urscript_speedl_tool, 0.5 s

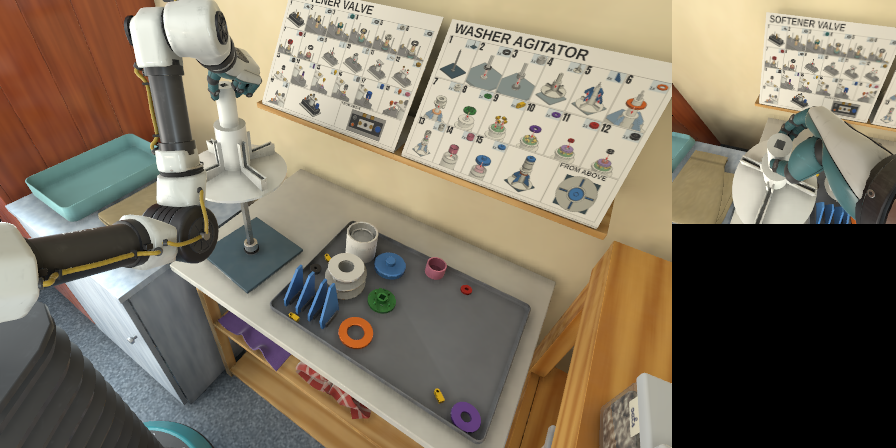R -212 329 738, -40 85 33, 66 1 75, 32, tips 16 23 124, 23 70 125, 5 69 125, -10 43 56, -22 42 51. Base. Camera 820, 2 68 73, 100 -3 0

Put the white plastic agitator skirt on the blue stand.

speedl(in_tool([-0.034, -0.002, 0.049, 0.03, -0.02, -0.14]), a=5)
rq_move(211)
set_thumb([0.000, 0.000, 0.000])
set_index([0.000, 0.000, 0.000])
set_middle([0.000, 0.000, 0.000])
set_ring([0.000, 0.000, 0.000])
set_little([0.000, 0.000, 0.000])
set_base([0.000, 0.000, 0.000])
